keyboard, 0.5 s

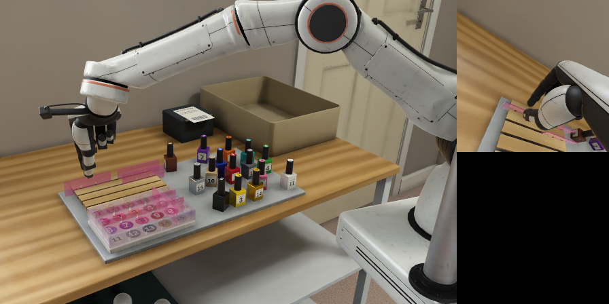R -308 515 987, -5 100 7, -45 -9 89, 0, tips 21 51 177, 23 81 178, 9 62 105, -14 57 94, -30 55 84. Camera 593, 2 43 90, 100 -4 0

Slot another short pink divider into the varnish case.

> f19 w1
